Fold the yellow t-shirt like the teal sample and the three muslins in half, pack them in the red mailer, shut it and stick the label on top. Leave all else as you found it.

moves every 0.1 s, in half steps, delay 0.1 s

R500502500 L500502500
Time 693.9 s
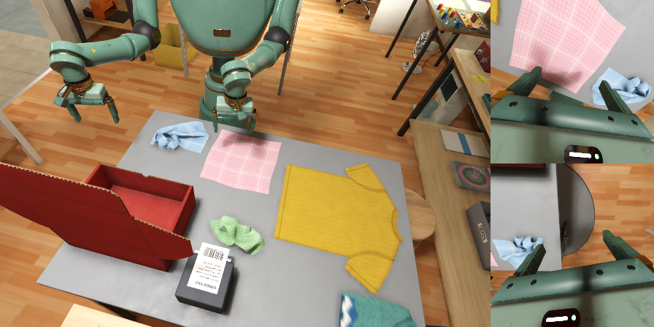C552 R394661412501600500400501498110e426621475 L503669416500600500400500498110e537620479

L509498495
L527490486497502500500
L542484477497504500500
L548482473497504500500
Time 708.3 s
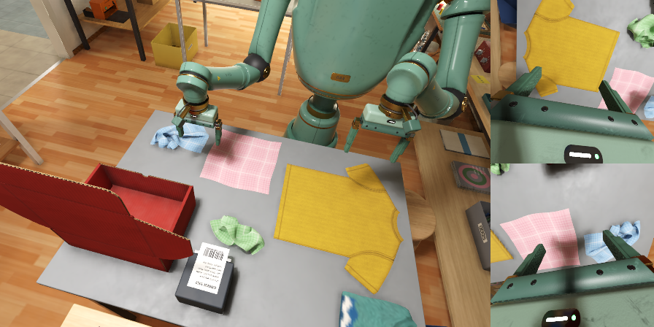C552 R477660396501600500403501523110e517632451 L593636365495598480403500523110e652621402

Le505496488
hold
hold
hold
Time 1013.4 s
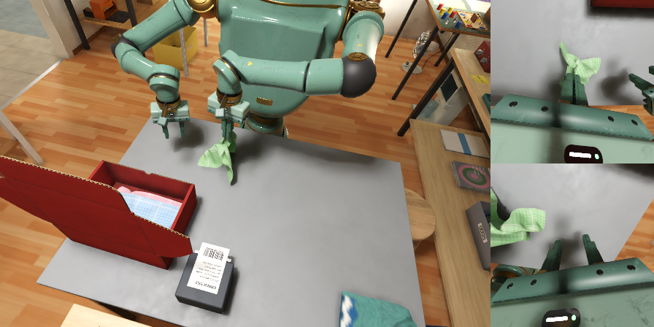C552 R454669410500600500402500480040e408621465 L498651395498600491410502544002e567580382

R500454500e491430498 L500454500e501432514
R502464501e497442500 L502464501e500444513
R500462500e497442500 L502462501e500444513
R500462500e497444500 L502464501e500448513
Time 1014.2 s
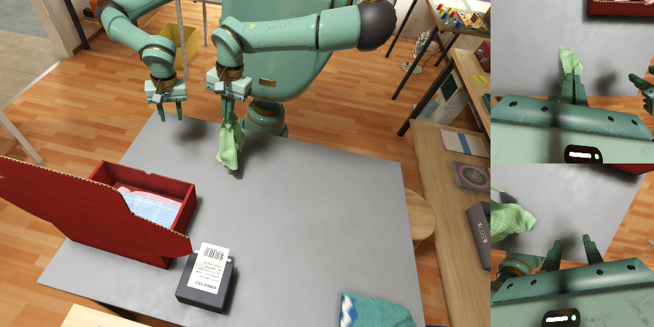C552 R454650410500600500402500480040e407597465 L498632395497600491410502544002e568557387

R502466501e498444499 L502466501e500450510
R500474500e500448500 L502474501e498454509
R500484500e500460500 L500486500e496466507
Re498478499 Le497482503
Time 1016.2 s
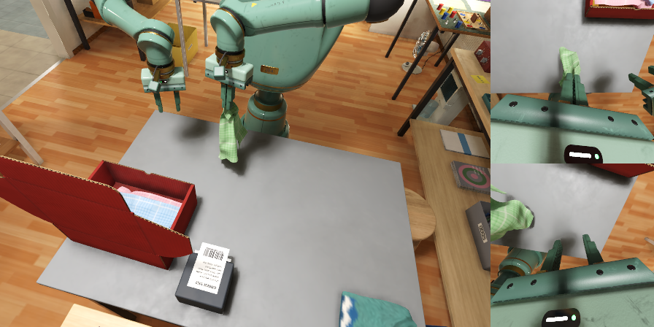C552 R454643410500600500402500480040e407587465 L498625395497600491410502544002e567549389

hold
hold
hold
hold
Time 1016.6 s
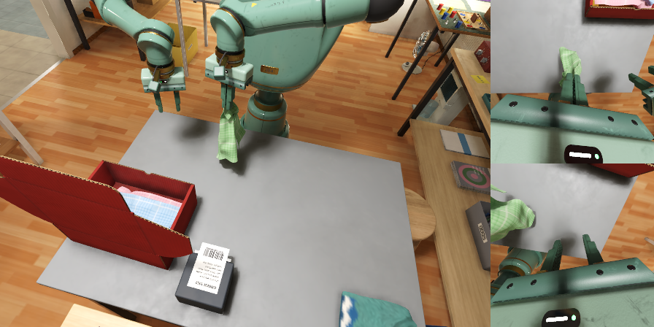C552 R454643410500600500402500480040e407587465 L498625395497600491410502544002e567549389

hold
hold
hold
hold
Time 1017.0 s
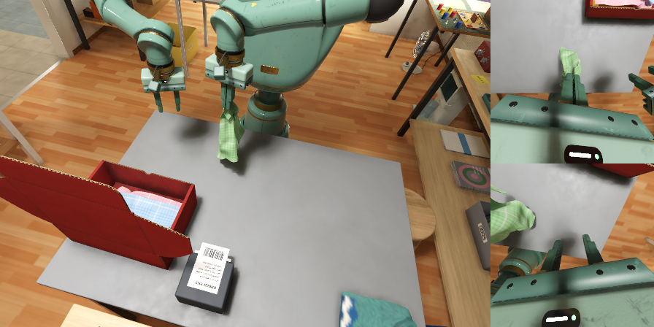C552 R454643410500600500402500480040e407587465 L498625395497600491410502544002e567549389

hold
hold
hold
hold
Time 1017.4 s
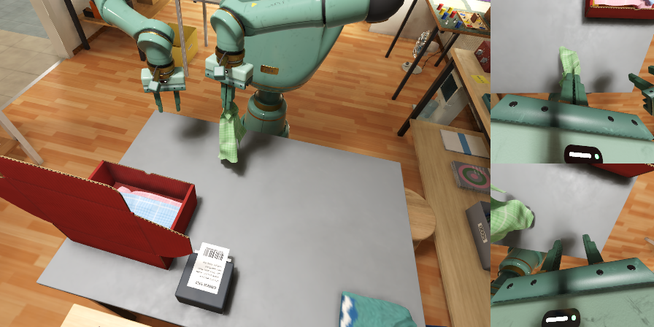C552 R454643410500600500402500480040e407587465 L498625395497600491410502544002e567549389

hold
hold
hold
hold
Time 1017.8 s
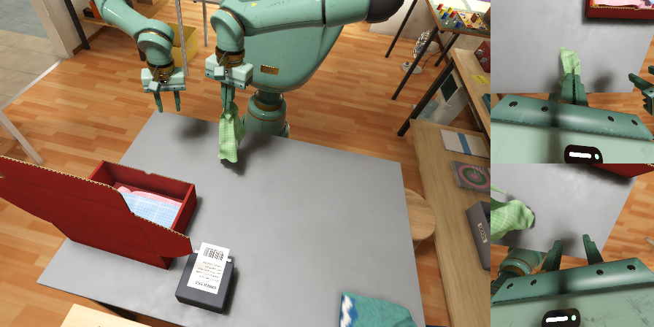C552 R454643410500600500402500480040e407587465 L498625395497600491410502544002e567549389

hold
hold
hold
hold
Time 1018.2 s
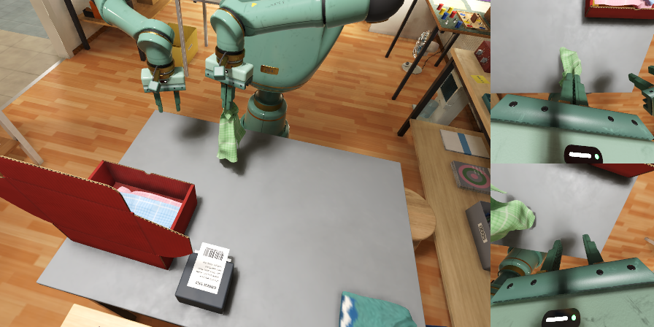C552 R454643410500600500402500480040e407587465 L498625395497600491410502544002e567549389

hold
hold
hold
hold
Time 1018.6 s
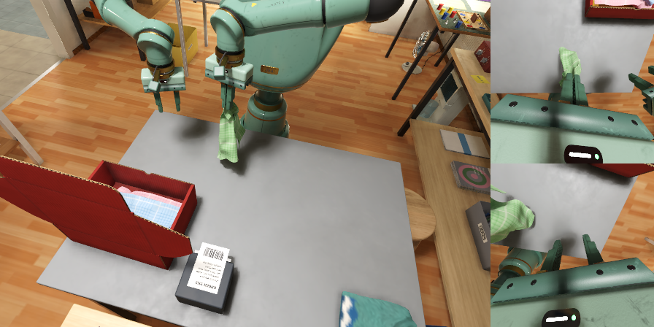C552 R454643410500600500402500480040e407587465 L498625395497600491410502544002e567549389

hold
L515516494501500498500
L530532486
L535538482
L535538482
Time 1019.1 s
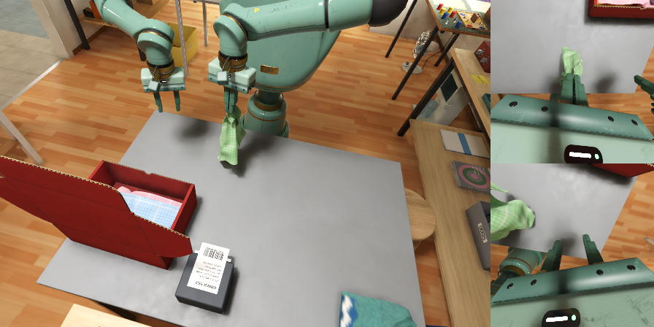C552 R454643410500600500402500480040e407587465 L502630393498600492410502544002e571552387

L532538483501500498500
L532538483
L535538482
L535538482
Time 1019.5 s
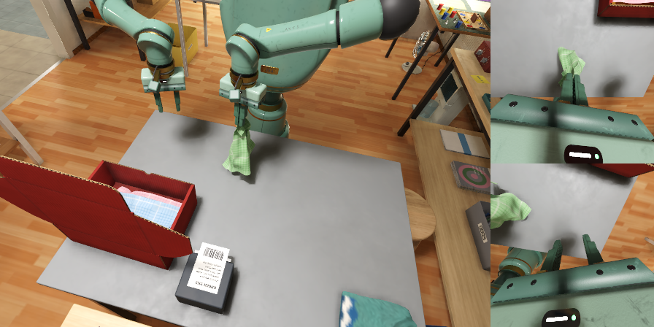C552 R454643410500600500402500480040e407587465 L509638389499600493410502544002e577557385

L534538481
L532538483501500498500
L532540483
L532542483502500501500
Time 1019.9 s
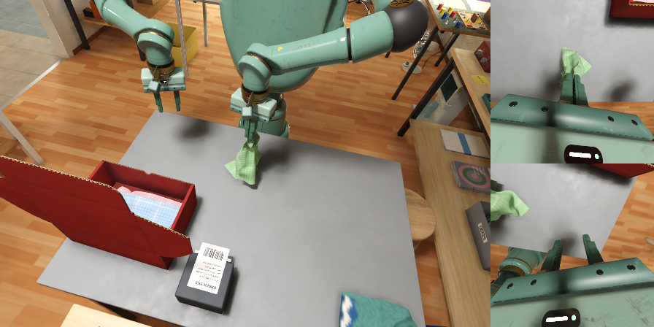C552 R454643410500600500402500480040e407587465 L517646385499600493410502544002e583562383

L531544484502500501500
L532544483
L531544484
L531542484501500498500
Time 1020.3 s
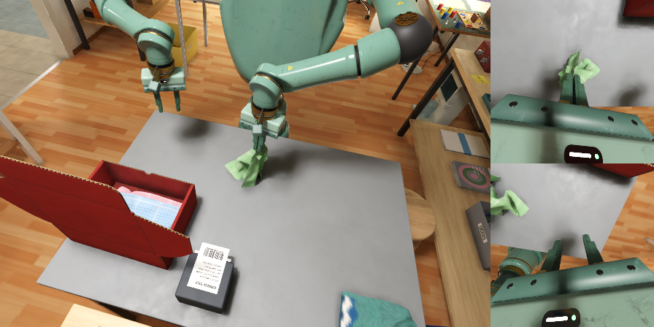C552 R454643410500600500402500480040e407587465 L524655381499600494410502544002e589569383

L532544483
L531544481502500501500
L531544484
L531542484500500500500
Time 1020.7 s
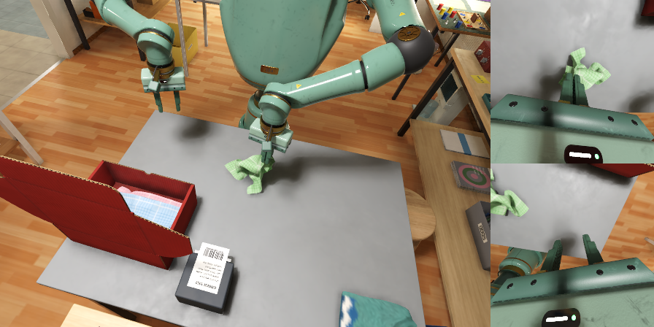C552 R454643410500600500402500480040e407587465 L530664377499600496410501544002e594575384

L532542483501500498500
L531542481
L527542486
L525538489502500501500
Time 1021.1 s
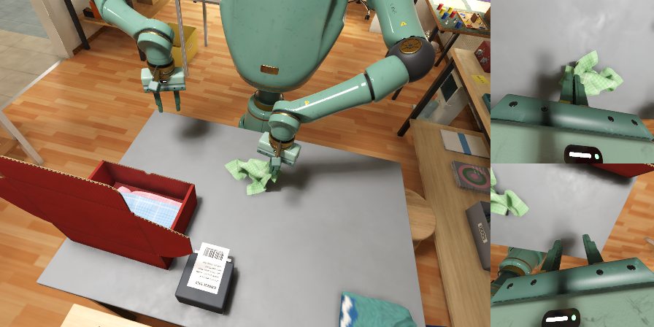C552 R454643410500600500402500480040e407587465 L537673374500600497410501545002e597580385

L523536491
L523536491501500498500
L523536491501500498500
L523536491
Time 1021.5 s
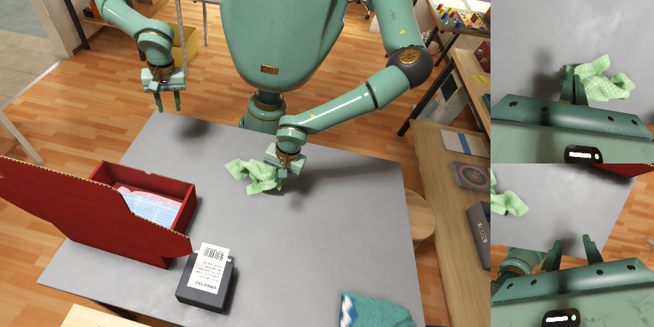C552 R454643410500600500402500480040e407587465 L542680371500600498411501545002e599585386

L523536488502500501500
L525536489503500500500
L525534489
L522534492
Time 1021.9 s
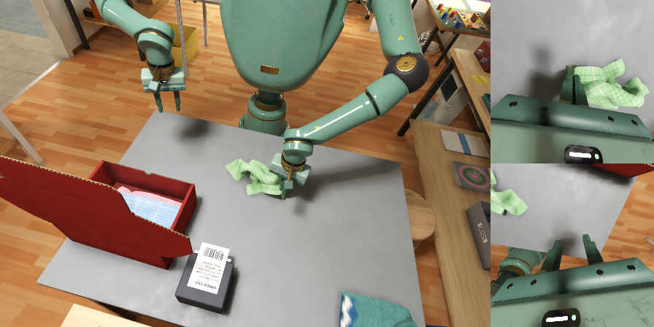C552 R454643410500600500402500480040e407587465 L547688369500600500411500545002e601590388

L514522493
hold
hold
hold
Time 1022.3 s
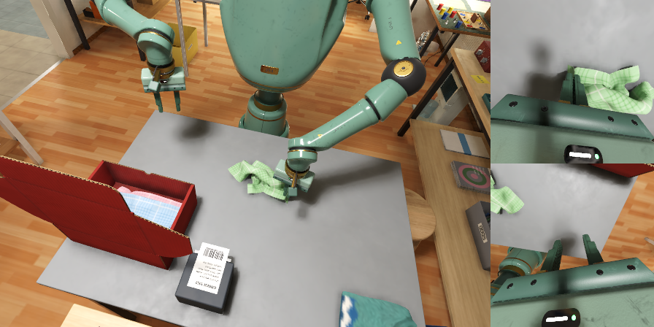C552 R454643410500600500402500480040e407587465 L550691368500600500411500545002e601592389

hold
R527520486500494500500
R555538470500490500500
R566546464499488502500
R566546464497488500500
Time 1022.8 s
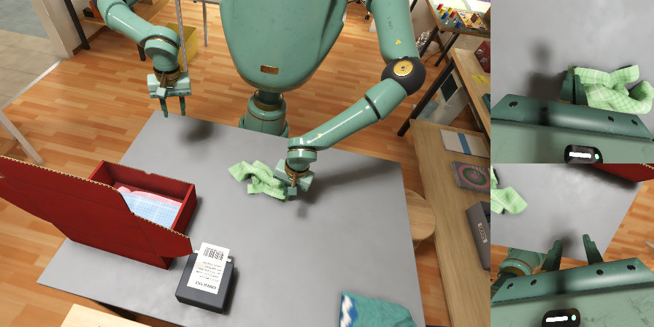C552 R462648406500600500403500475040e413592457 L550691368500600499411501545002e601591389

R568546465497490500500
R566544466497490500503
R566544464497488500500
R566544464497488500500
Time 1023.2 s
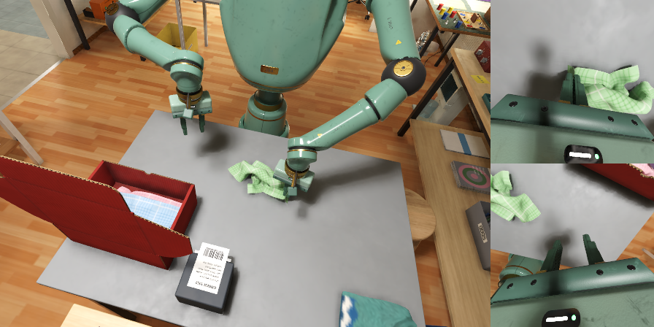C552 R476657398499600499406499467043e425601447 L550691368500600500411501545002e601591389

R568546465497488500500
R565544465497488500500
R566544464497488500500
R566546464497488500500
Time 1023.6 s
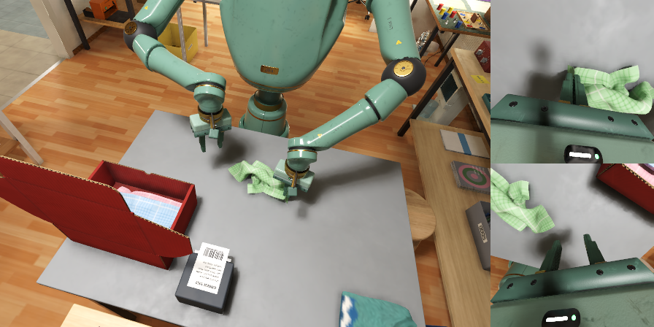C552 R490667390499600498409498459043e439607438 L550691368500600500411501545002e601591389

R568546465496488499500
R565544465496488499500
R565544465497488500500
R562542468497490500500
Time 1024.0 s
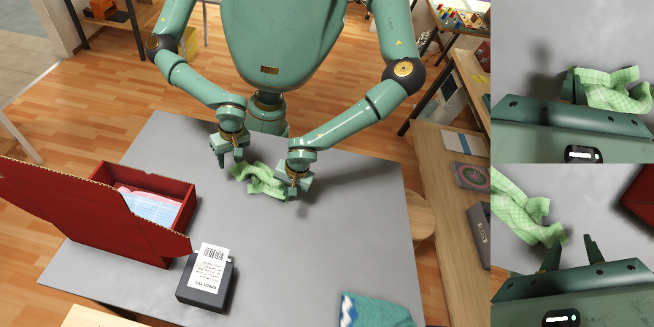C552 R504676382499600496413498451043e455611433 L550691368500600500411501545002e601591389

R539526481497494500500
R514510493
L499502502
hold
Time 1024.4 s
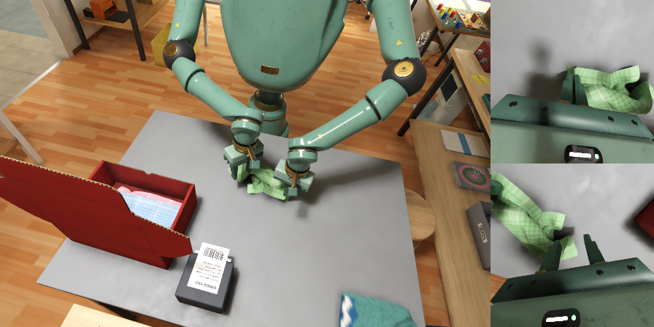C552 R511680379499600495415497448043e461612431 L550691368500600500411500545002e601591389

hold
hold
R505512497497486495492
R512520492496472489483
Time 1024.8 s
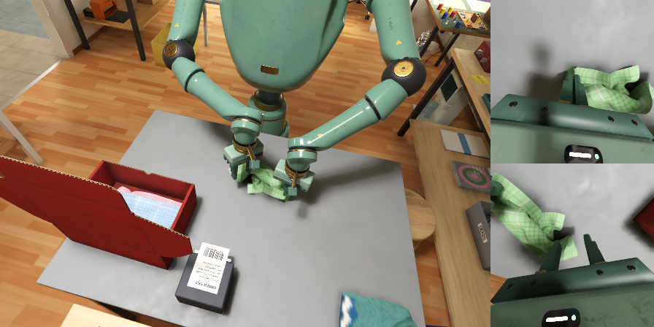C552 R511680379500600495416497447043e461612432 L550691368500600500411500545002e601592389

R515524491495468488500
R516522493495468488491
R517524496495468488500
R518522494496466486492
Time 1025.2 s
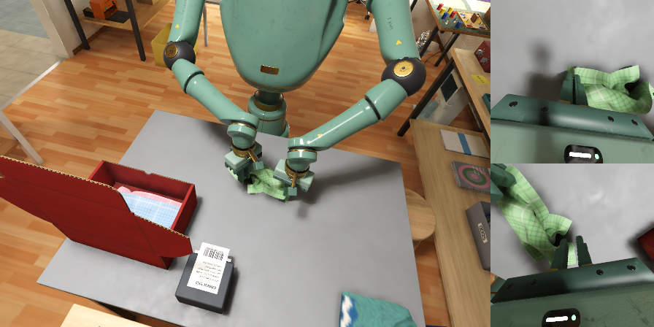C552 R514685377510599492431501428017e461614433 L550691368500600500411500545002e601592389

R516522493496468486500
R516522493495468488492
R515524494495468488500
R514522496495470488500
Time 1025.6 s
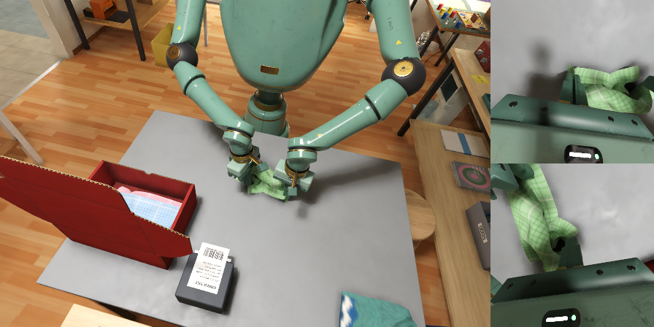C552 R518689375521597493451504413000e464615433 L550691368500600500411500545002e601592389

R513522497496480492500
R507522498
R504522498
R506522499
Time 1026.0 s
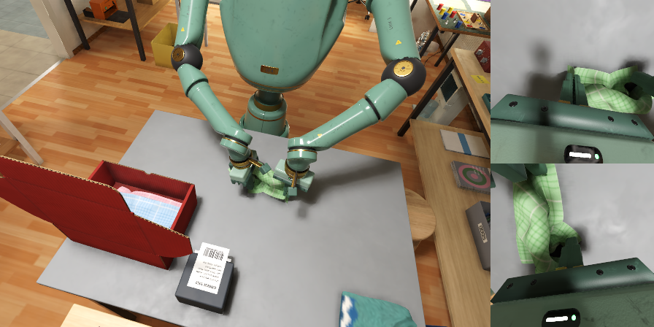C552 R520694375527596494461505408000e467616434 L550691368500600500411500545002e601592389

R506522499
R503522500
R503514500
hold
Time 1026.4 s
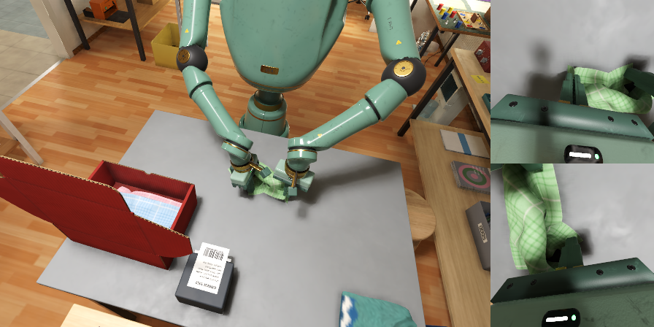C552 R521697374527596493461504408000e470616433 L550691368500600499411500545002e601591389

hold
R492510501502500501500
R482510500503500505500
R474510500504500508500
R474510500502500510500
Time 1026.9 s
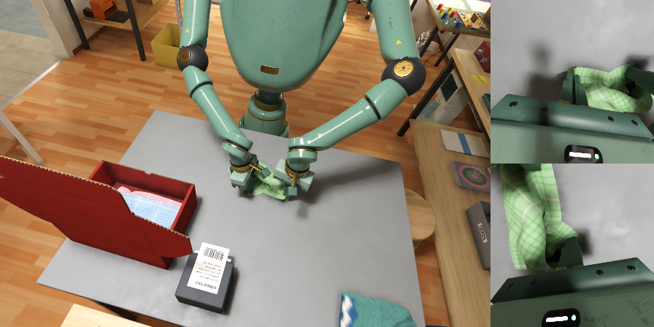C552 R519697374525597494461504408000e470616433 L550691368500600500411500545002e601592389

R473510501502500510500
R475510502501502508500
R475510502502502507500
R476510501504500508500
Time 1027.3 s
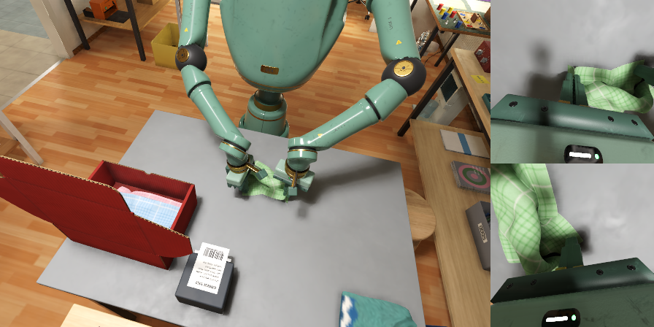C552 R515697374519598495461503408000e468615433 L550691368500600500411500545002e601592389

R474510500502500510500
R473510501502500510500
R473508501502500510500
R474508500504500508500
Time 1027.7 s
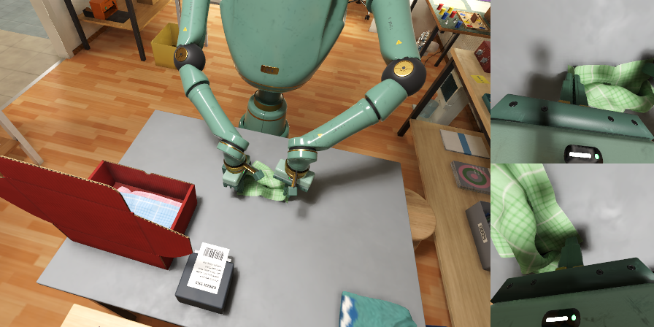C552 R510698374514599496461502408000e468614432 L550691368500600500411500545002e601592389

R484508500
hold
R496508502 L500502500
hold
hold
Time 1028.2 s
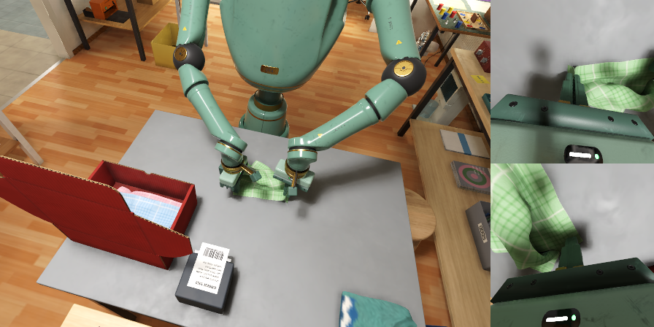C552 R508698374511599498461502408000e468614432 L550691368500600500411500545002e601591389

R497500503501496506510
R499494504501492508514
R503486503499488507500
R504486501501488506512
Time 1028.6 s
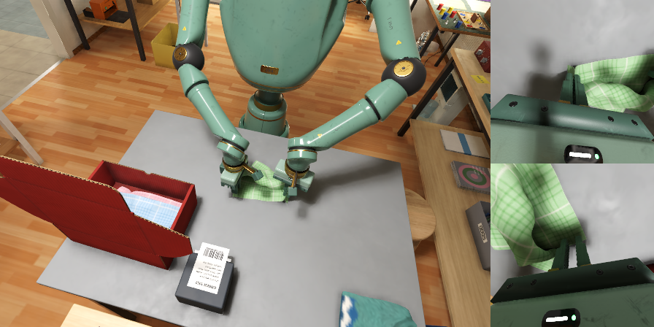C552 R508696375507600498466501406014e467614432 L550691368500600500411500545002e601591389

R505492504502488507500
R508498506502488507512
R509502508502488507500
R509504508501490506500
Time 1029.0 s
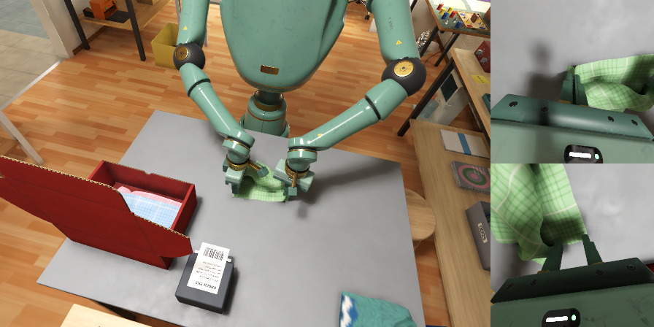C552 R509695376502600500474500403038e469613431 L550691368500600500411500545002e601591389

R506508505501494506500
R502514504500498503500
R500516503
R502516501
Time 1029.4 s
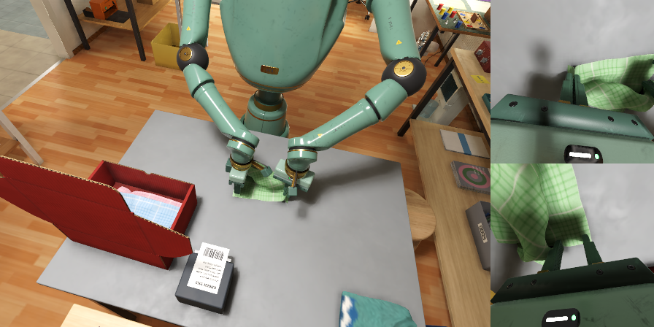C552 R510697377500600500477500403038e471613431 L550691368500600500411500545002e601591389

R501516498
R500516500
hold
hold
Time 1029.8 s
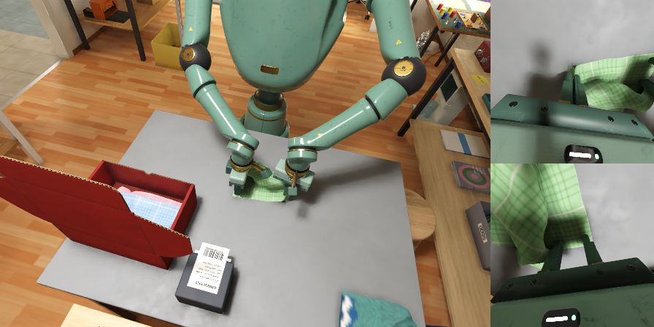C552 R510698377500600500477500403038e473614431 L550691368500600499411500545002e601591389

hold
R499512502500500500496
hold
hold
hold
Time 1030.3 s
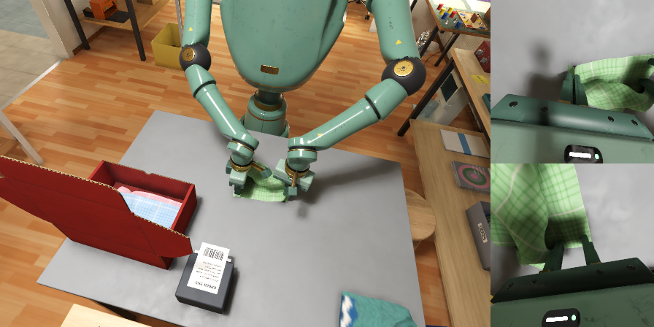C552 R510698377500600500477500403035e473614431 L550691368500600499411500545002e601592389

R499512502500500500495
hold
hold
hold
R499512502500500500496
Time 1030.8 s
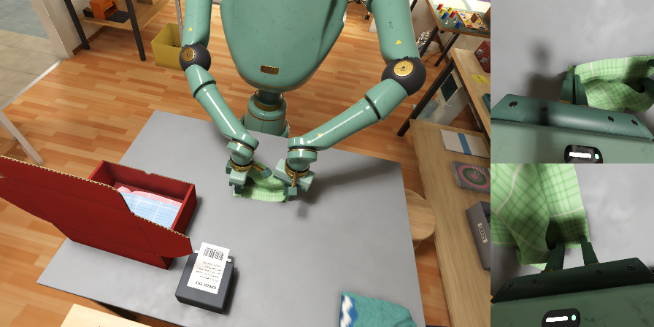C552 R510698377500600500477500403030e472614431 L550691368500600499411500545002e601592389

hold
hold
hold
R497512500500502500496
hold
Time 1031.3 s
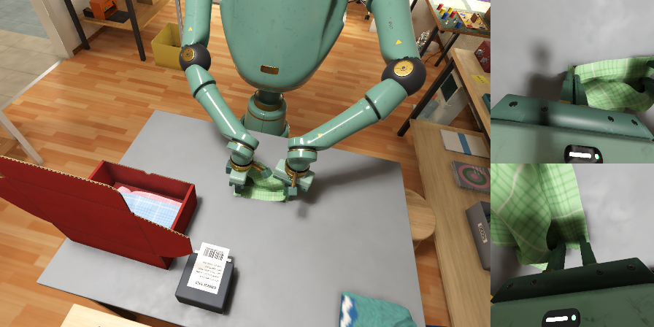C552 R510698377501600500477500403023e472614431 L550691368500600499411500545002e601591389

hold
hold
R497512500502500501495
hold
hold
